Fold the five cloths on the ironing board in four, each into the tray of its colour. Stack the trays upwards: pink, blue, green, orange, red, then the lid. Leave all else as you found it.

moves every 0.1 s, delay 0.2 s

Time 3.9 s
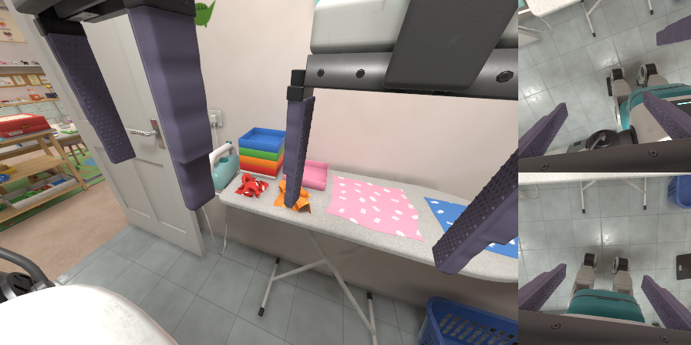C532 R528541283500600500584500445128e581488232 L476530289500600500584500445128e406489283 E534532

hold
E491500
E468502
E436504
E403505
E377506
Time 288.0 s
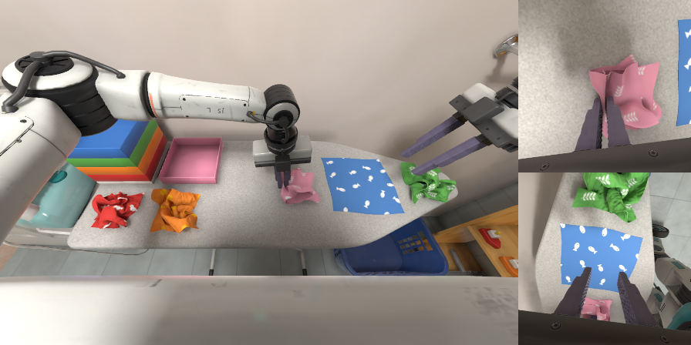C555 R597592317466594500500500400045e639534245 L521619317513599500599487501008e440538304 E500555

L501472499500500509500
L499469500500500509500
L496469502500500507500
L489468505500501505500
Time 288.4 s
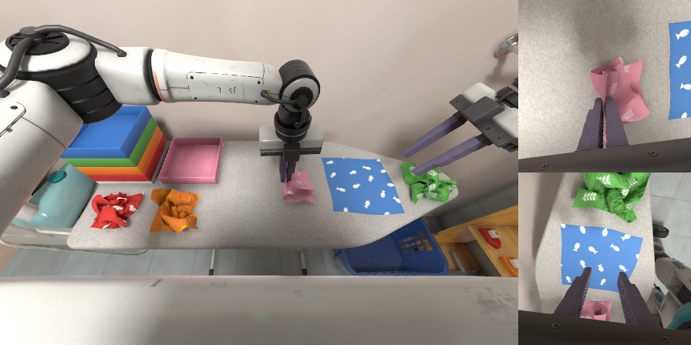C555 R597592317466594500500500400045e639534244 L522605317501600500600499500006e447530303 E500555

L483468506500501503500
L478471508500500503500
L475475509
L474479511499500503500
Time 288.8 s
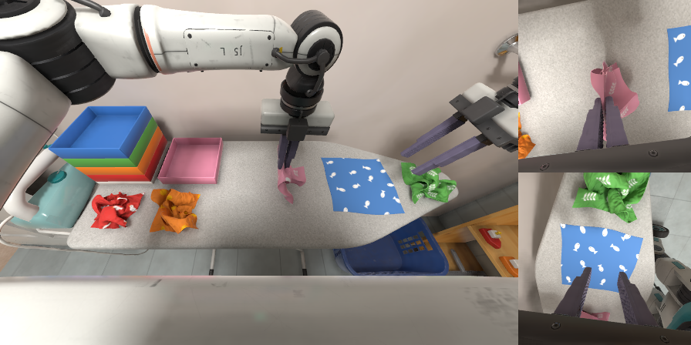C555 R597592317466594500500500400045e639534244 L516593319496600500600504499006e445523302 E500555

L473484511499500503500
L473486512500500503500
L473488512
L472490512500500502500
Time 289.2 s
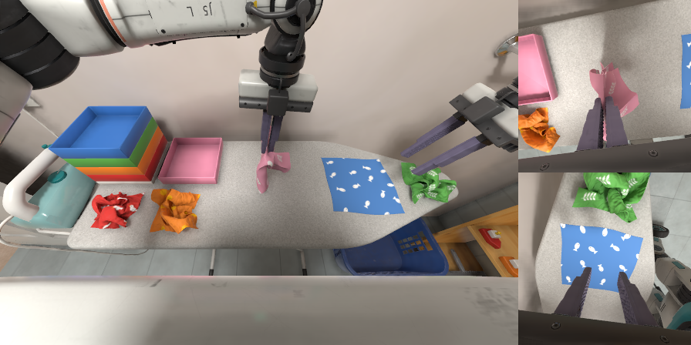C555 R597592317466594500500500400045e639534244 L505585324492600499600508500006e438519301 E500555

L472492512500500502500
L473495513500500502500
L476497512500500502500
L485499507
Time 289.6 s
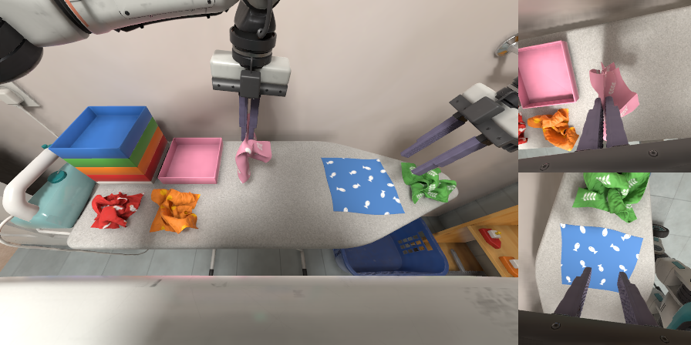C555 R597592317466594500500500400045e639534244 L491580330489599499599511500006e430518300 E500555

hold
L500500500
hold
hold
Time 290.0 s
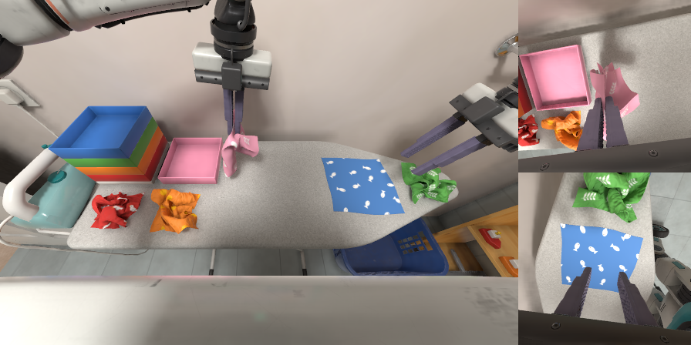C555 R597592317466594500500500400045e639534244 L487580332488599499599512500006e428518299 E500555

hold
hold
hold
hold
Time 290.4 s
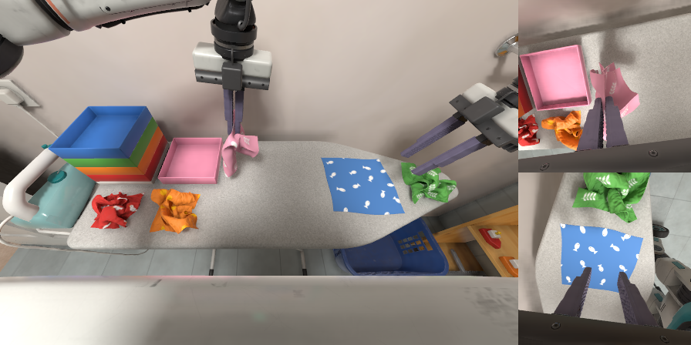C555 R597592317466594500500500400045e639534244 L487580332488599499599512500006e428518299 E500555

hold
hold
hold
hold
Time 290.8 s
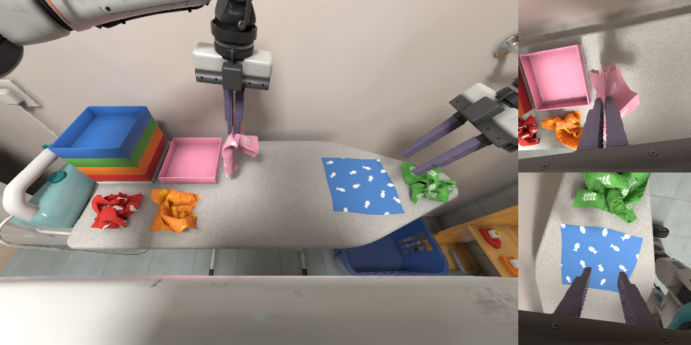C555 R597592317466594500500500400045e639534244 L487580332488599499599512500006e428518299 E500555

hold
hold
hold
hold
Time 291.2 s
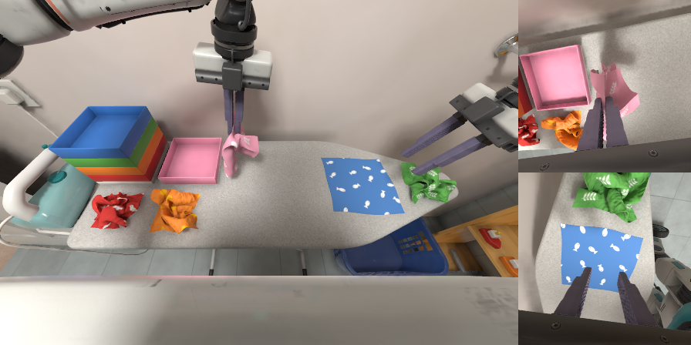C555 R597592317466594500500500400045e639534244 L487580332488599499599512500006e428518299 E500555

L496499502502495499500
L492498505503490499500e490495496
L489497506503487498500
L489497507503486498500
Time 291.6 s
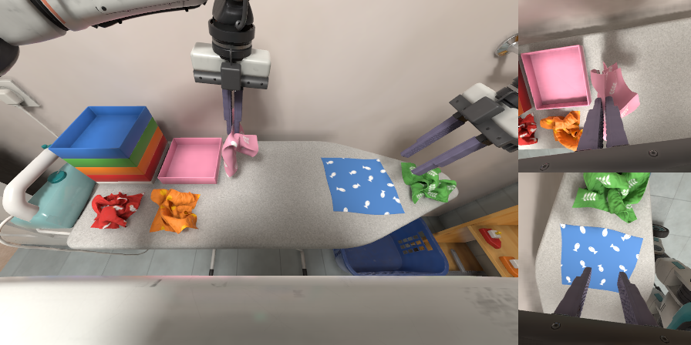C555 R597592317466594500500500400045e639534244 L485579333489599501599510510006e426517299 E500555

L489497507504486498500
L488497507504485498500
L488497508504485498500
L488498508504484498500
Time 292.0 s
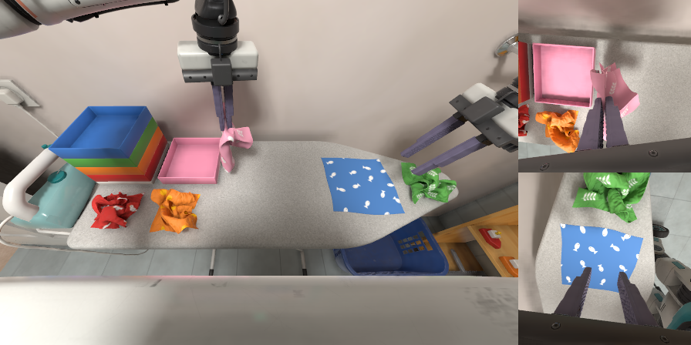C555 R597592317466594500500500400045e639534244 L481578336492600504596507529006e420516297 E500555

L487498508505483498500
L486498508505483498500
L486498509505483497500
L486499509505482497500
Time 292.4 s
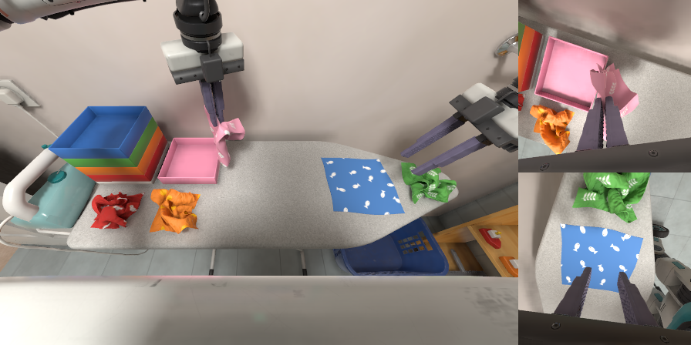C555 R597592317466594500500500400045e639534244 L475577339493599509586501552006e415516295 E500555

L485500508504482497500
L485500509504482497500
L485500509504483496500
L484500509504483495500
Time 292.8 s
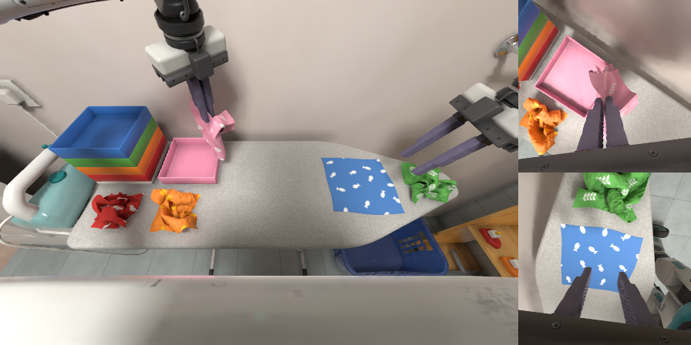C555 R597592317466594500500500400045e639534244 L468577343495599514568493573006e409516292 E500555

L483500510504482495500e486499492
L484501510504482495500
L485501509504483495500
L484502508503484496500
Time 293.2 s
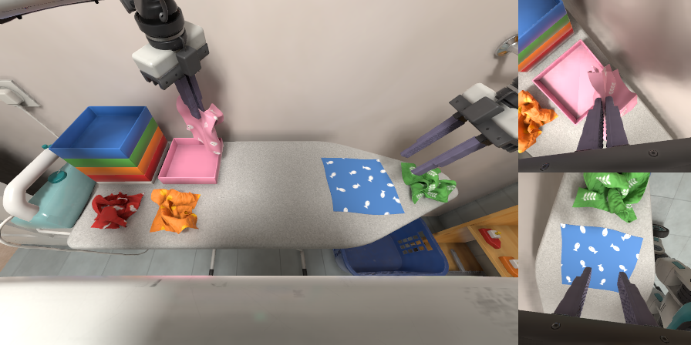C555 R597592317466594500500500400045e639534244 L461577347498598519546484587006e403517289 E500555

L485502508503484496500
L488503508504484495500
L490503507504484495500
L491504506503485496500
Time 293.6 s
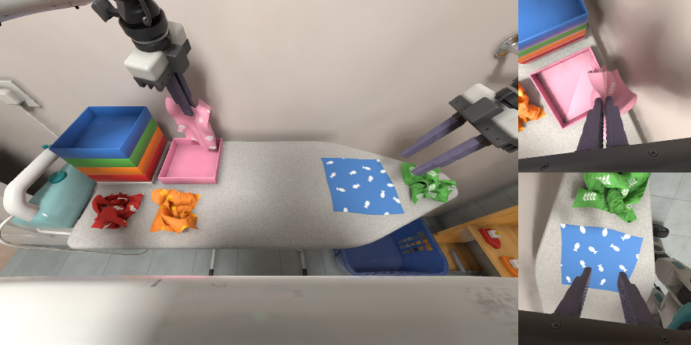C555 R597592317466594500500500400045e639534244 L455579351500597525519475595006e398519286 E500555

L493507505503488497500
L495511504503492498500
L496519503503495498500
L497525503503496499500
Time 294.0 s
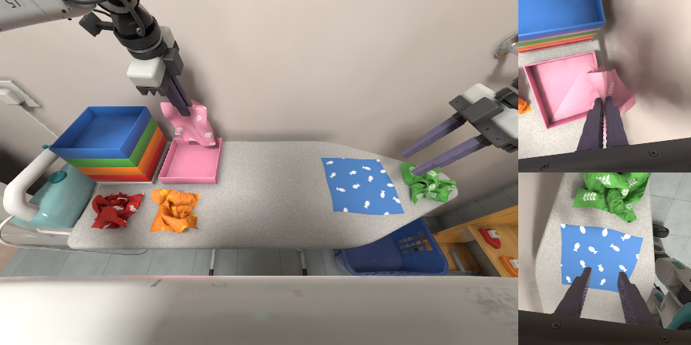C555 R597592317466594500500500400045e639534244 L452582353499596529502471596006e395521285 E500555

L499518502
L500506501
hold
hold
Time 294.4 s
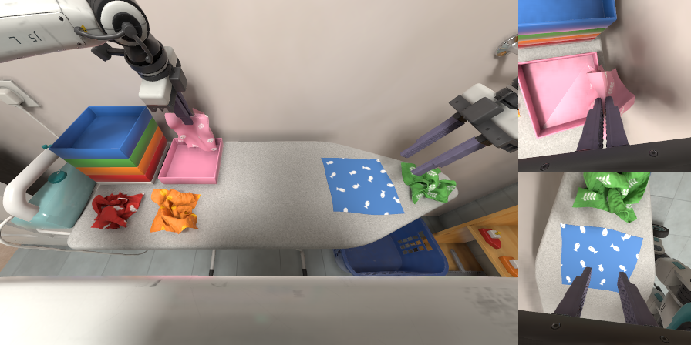C555 R597592317466594500500500400045e639534244 L451589354499595531500469595006e394524285 E500555

hold
hold
hold
hold
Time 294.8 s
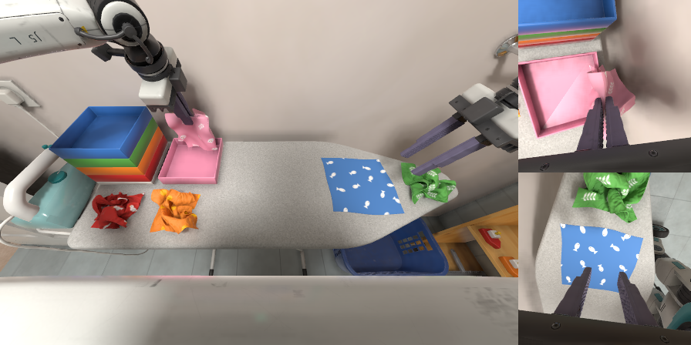C555 R597592317466594500500500400045e639534244 L451589354499595531500469595006e394524284 E500555

hold
hold
hold
hold
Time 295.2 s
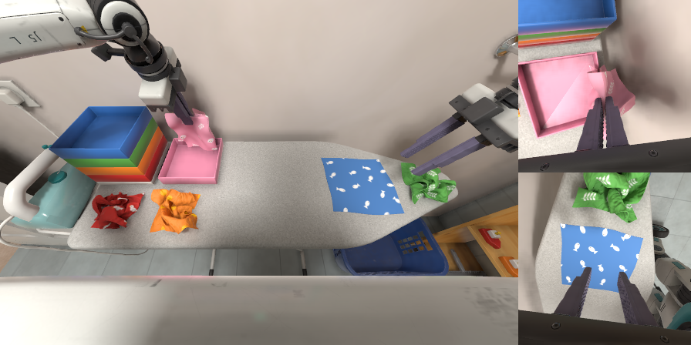C555 R597592317466594500500500400045e639534244 L451589354499595531500469595006e394524284 E500555

hold
hold
hold
hold
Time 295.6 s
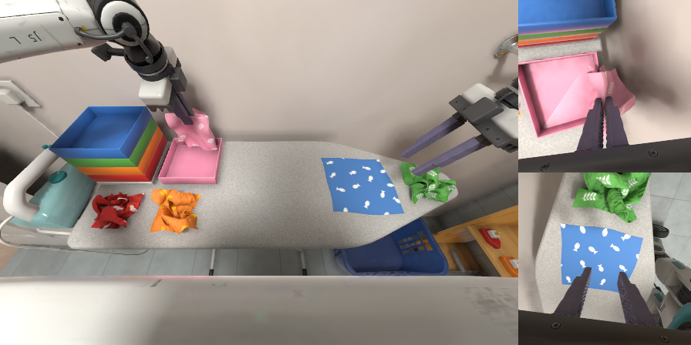C555 R597592317466594500500500400045e639534244 L451589354499595531500469595006e394524284 E500555

hold
L499506495501500499500
L498513490
L497516488501500499500
L498516486502500499500
L499517485503500500500e491503492
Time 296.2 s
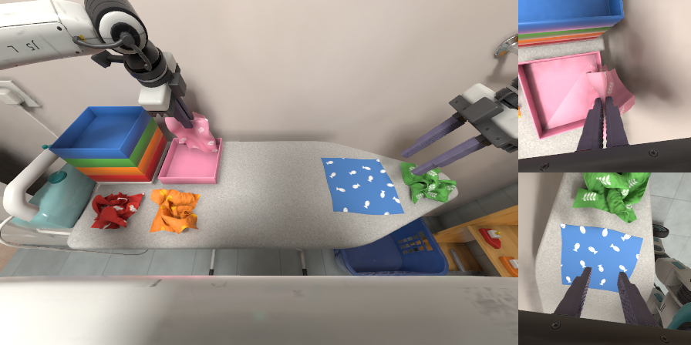C555 R597592317466594500500500400045e639534244 L451592351500595532500468595006e391526282 E500555

L500517483503499500500
L500517483503499500500
L499518482502500500500
L500517482503500500500
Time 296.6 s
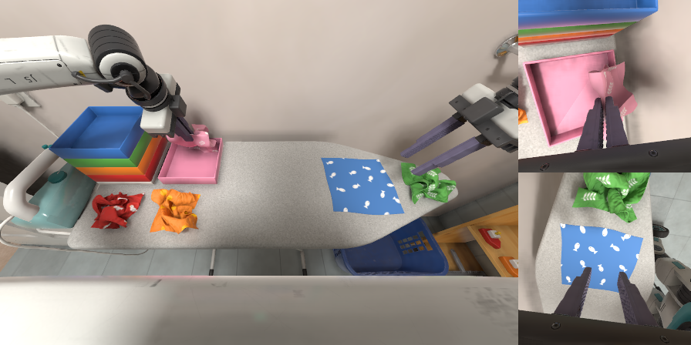C555 R597592317466594500500500400045e639534244 L450600343500593537499463593006e387528279 E500555

L500517482503500500500
L500516483503500500500
L500515484
L500514485501500500500
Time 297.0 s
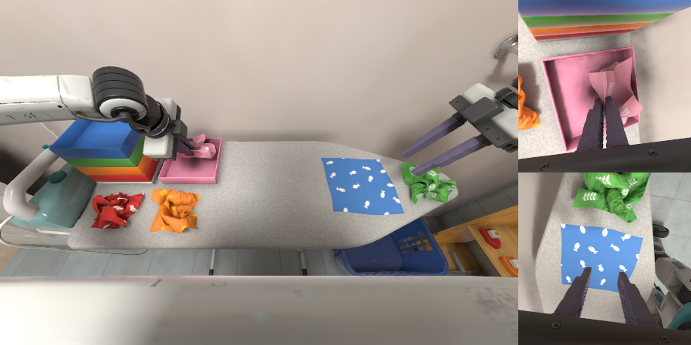C555 R597592317466594500500500400045e639534244 L450608335500591541500459591006e384532276 E500555

L500512487
L500507492
hold
L500501500
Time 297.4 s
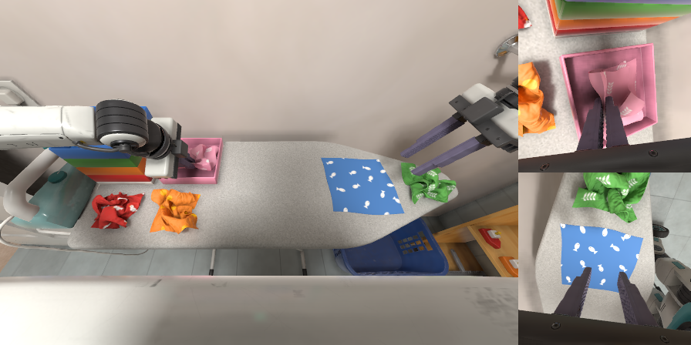C555 R597592317466594500500500400045e639534244 L450613330500591542500458591006e382534274 E500555

hold
L500501501
L500505504496499500500
L500509506492499500500
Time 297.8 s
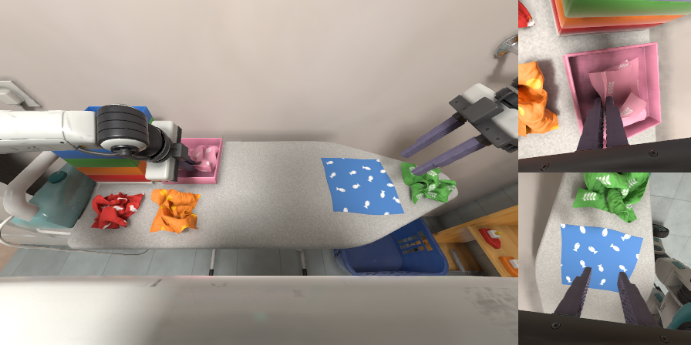C555 R597592317466594500500500400045e639534244 L450613330500591541500459591006e382534275 E500555

L501507504494500500500
L500503501
hold
hold
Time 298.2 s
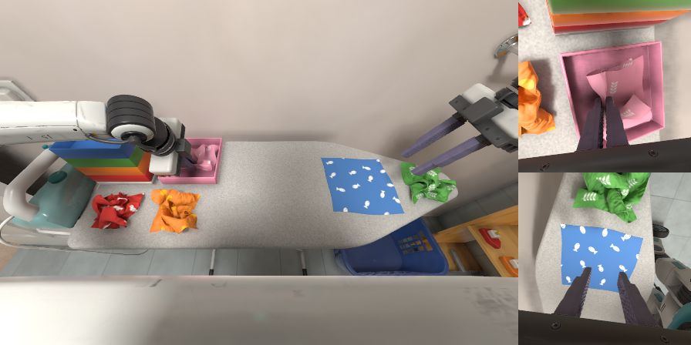C555 R597592317466594500500500400045e639534244 L451615332500594535500465594006e384534277 E500555

L499502500499500500525
hold
hold
hold
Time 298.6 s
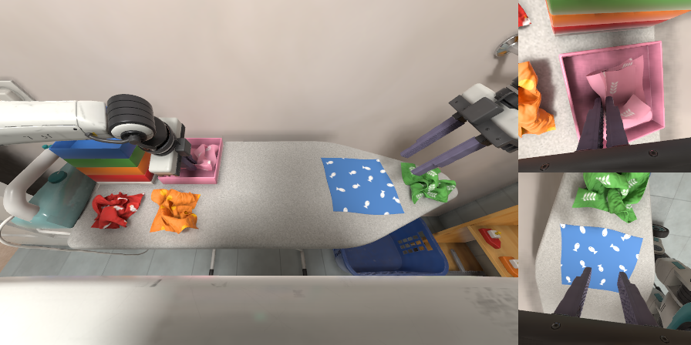C555 R597592317466594500500500400045e639534244 L451615332500594535500465594006e384534277 E500555

hold
hold
hold
hold
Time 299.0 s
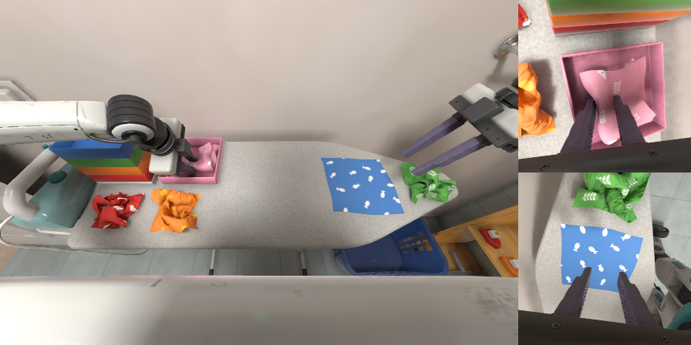C555 R597592317466594500500500400045e639534244 L450616332500594534499466594031e384535277 E500555

L500489495
L500478491500500500505
L500473493497500498500e496486493
L499473496492500496508
L498474498488501495500
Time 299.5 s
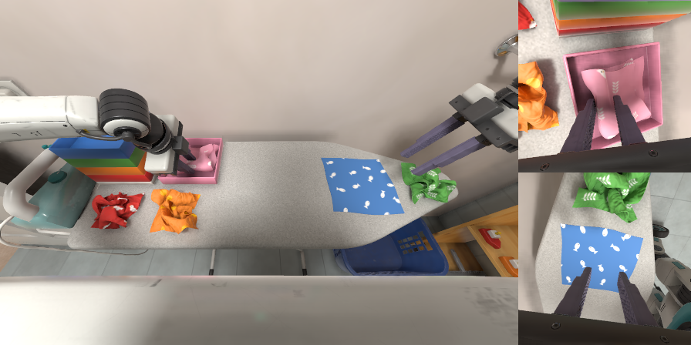C555 R597592317466594500500500400045e639534244 L450608329501594533499467594036e383531275 E500555

L496477498486501494500
L495480501487501493500
L495484503489501494500
L496491502494500496500
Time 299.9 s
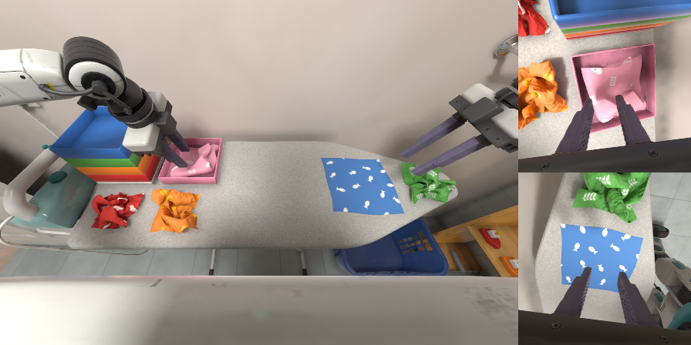C555 R597592317466594500500500400045e639534244 L449597329510598515498485599039e382528273 E500555

L499497501498500499500
hold
hold
L498504507499500502500
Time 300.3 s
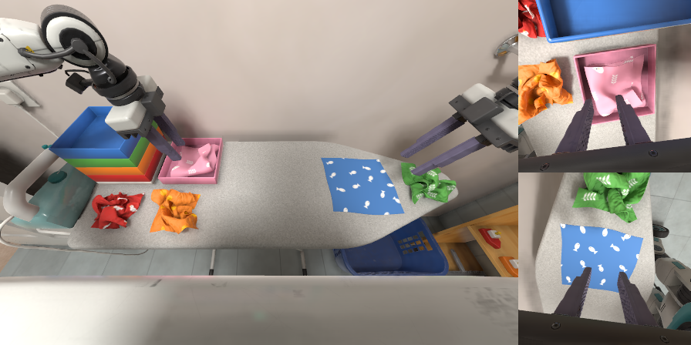C555 R597592317466594500500500400045e639534244 L448595329514599509498491600039e383528274 E500555

L497507514498500503495
L498510516497500504500
L498512516497500505491
L497513515497500505500
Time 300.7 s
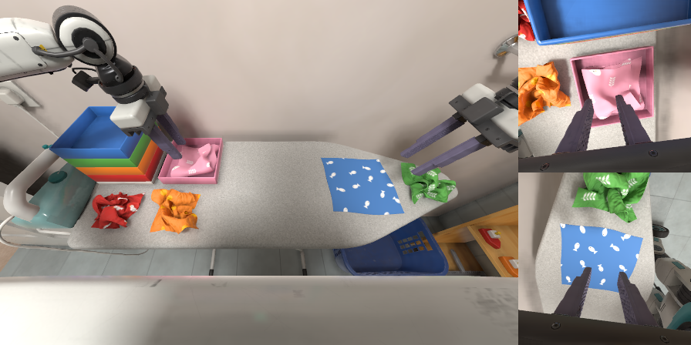C555 R597592317466594500500500400045e639534244 L447598334510599506499494600039e386528278 E500555

L497514514497500505497
L498516511498501505500
L499518508498501505500
L501522506e511503509
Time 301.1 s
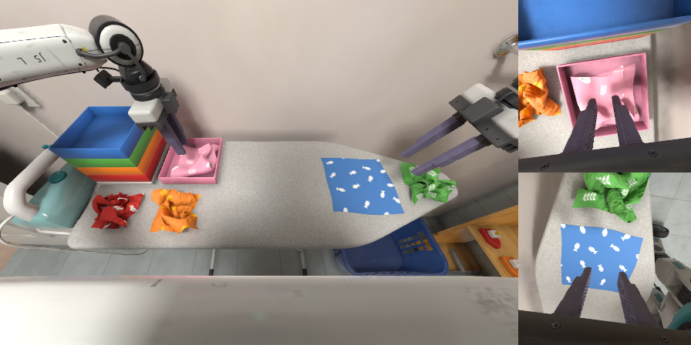C555 R597592317466594500500500400045e639534244 L446604340502600501500499600027e393529285 E500555

L503523505e507505506
L507517504
L511511503
L517506502
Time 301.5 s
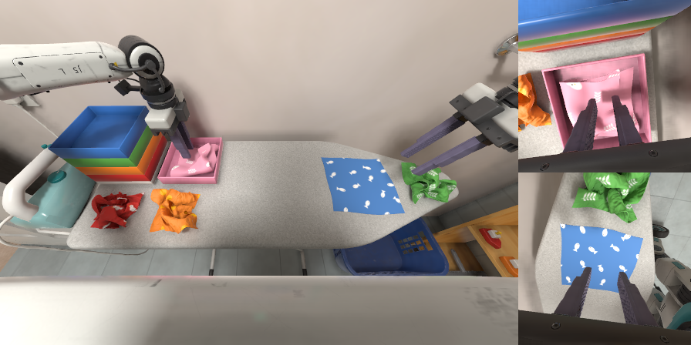C555 R597592317466594500500500400045e639534244 L447612342500600500500500600027e397531288 E500555

L521503502
L522502503
L520502503
L517504502
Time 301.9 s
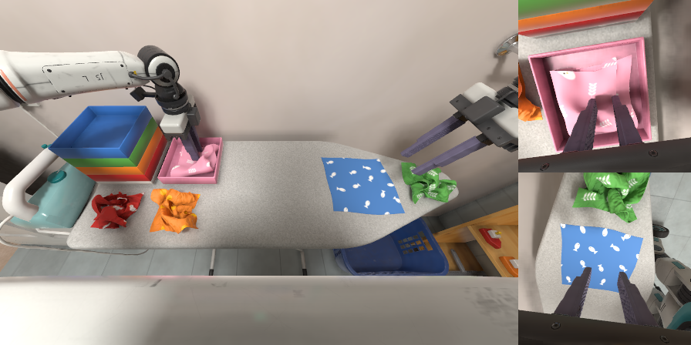C555 R597592317466594500500500400045e639534244 L455614343500600500500500600027e403532292 E500555

L513506502
L507504501
hold
L500500500
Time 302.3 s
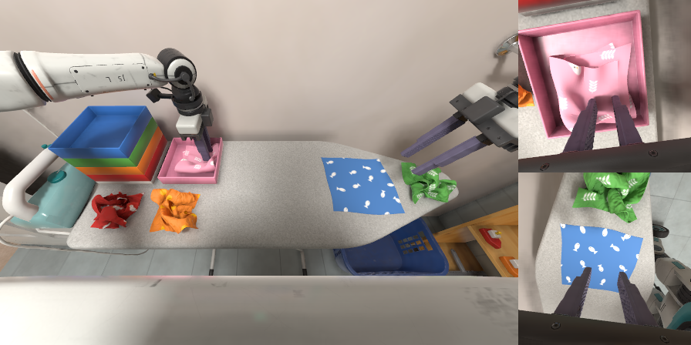C555 R597592317466594500500500400045e639534244 L461616344500600500500500600027e407533295 E500555

hold
L500501500
hold
L500502500
L500503500
L500503500
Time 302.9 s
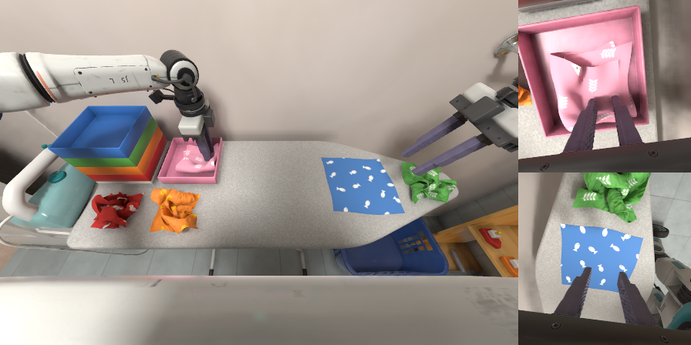C555 R597592317466594500500500400045e639534244 L461617344500600500500500600027e407534295 E500555

hold
L500503500
hold
hold
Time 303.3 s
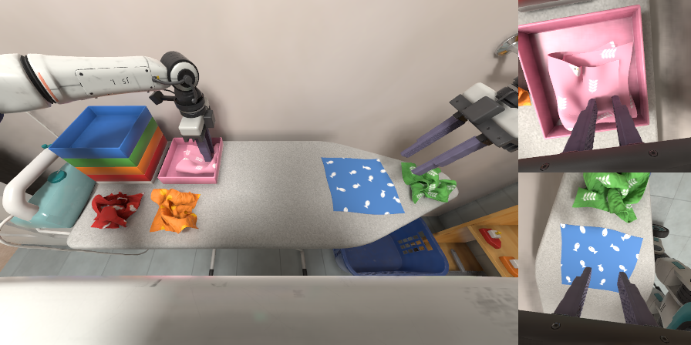C555 R597592317466594500500500400045e639534244 L461617344500600500500500600027e407534295 E500555

hold
L498502499
L494502498
L490502498
L489501498
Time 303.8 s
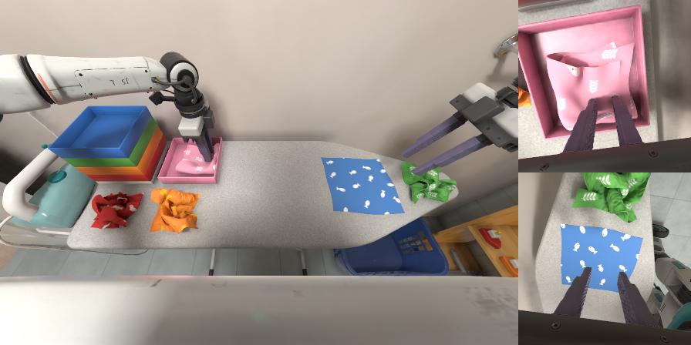C555 R597592317466594500500500400045e639534244 L460617344500600500500500600027e406534294 E500555

L489501497
L490502497
L490502498
L490501498
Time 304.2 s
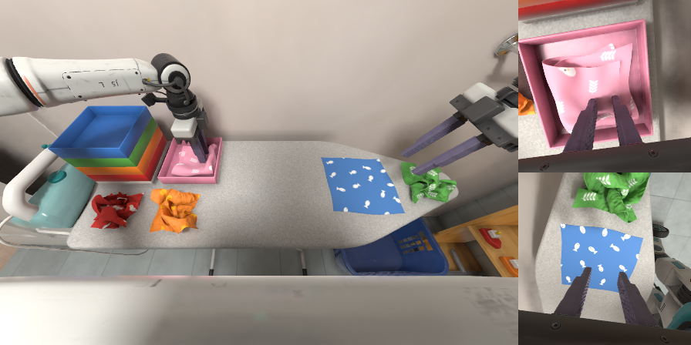C555 R597592317466594500500500400045e639534244 L456618343500600500500500600027e402534292 E500555

L491501498
hold
hold
hold
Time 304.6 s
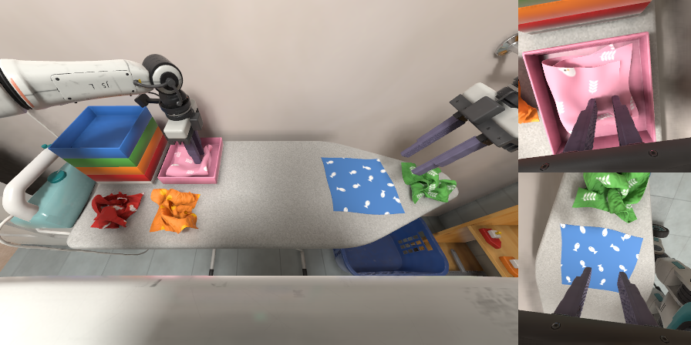C555 R597592317466594500500500400045e639534244 L453618342500600500500500600027e400534291 E500555

L498490500
L497481500500502500497
L498481500500508500496
L498486499500514500500
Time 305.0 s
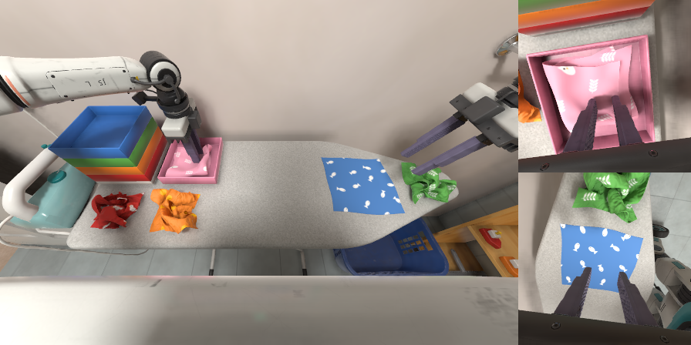C555 R597592317466594500500500400045e639534244 L452614342500600500501500600027e399532290 E500555

L498488500500517500500
L498489499499518500500
L498491499499518500500
L499492499500518500500
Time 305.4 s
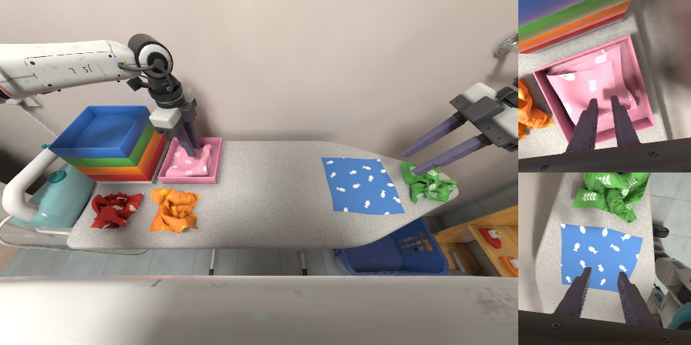C555 R597592317466594500500500400045e639534244 L451608342500600500525500597023e398531289 E500555

L499493498500518500500
L499494498500518500500
L499496498500517500500
L499497498500516500497
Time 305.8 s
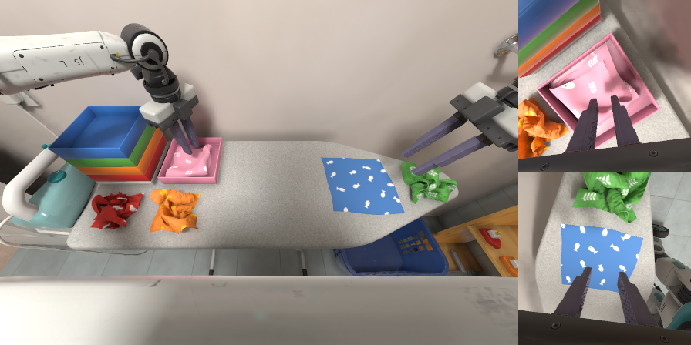C555 R597592317466594500500500400045e639534244 L451605341500600500553500585023e397530288 E500555

L500498497500515500500
L500499497500513500500
L500500499500507500500
hold
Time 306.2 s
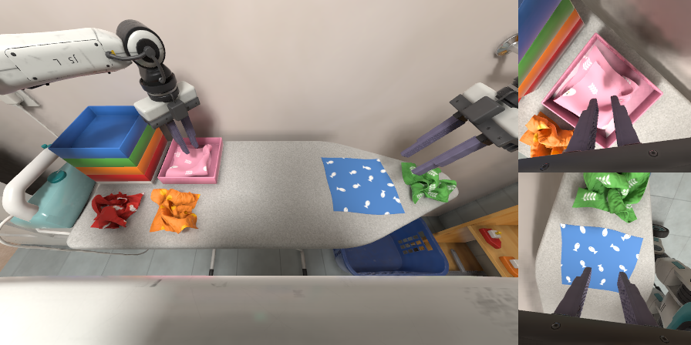C555 R597592317466594500500500400045e639534244 L450604340500600500570500572020e396530288 E500555

hold
hold
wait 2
L499502501500507500500
L498504503500513500497
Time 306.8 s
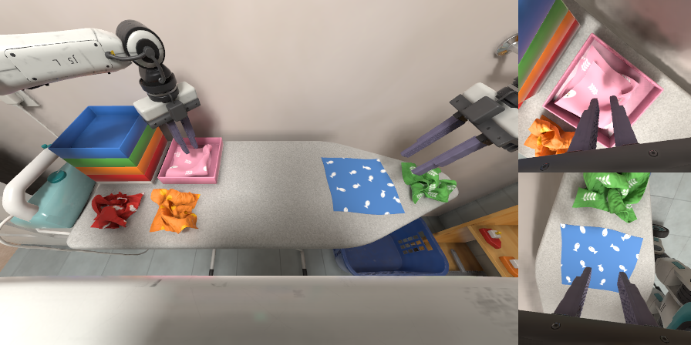C555 R597592317466594500500500400045e639534244 L450604340500600500571500571020e397530288 E500555

L498508503500516500500e502501502
L499511503500517501500
L499515503500518501500
L499518502500517500500
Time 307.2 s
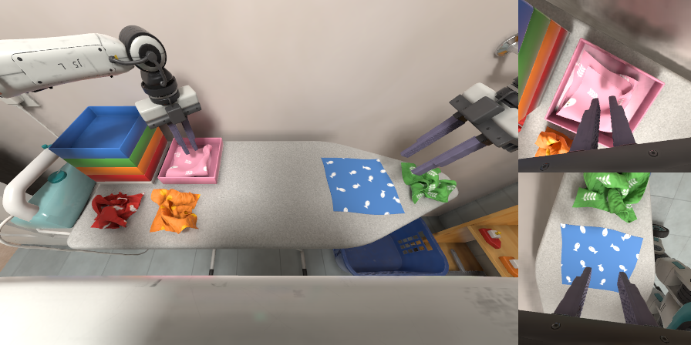C555 R597592317466594500500500400045e639534244 L450608341499600500586501551017e397531288 E500555

L499520501500512500500
L500520500500506500500
L500513499
L500504500
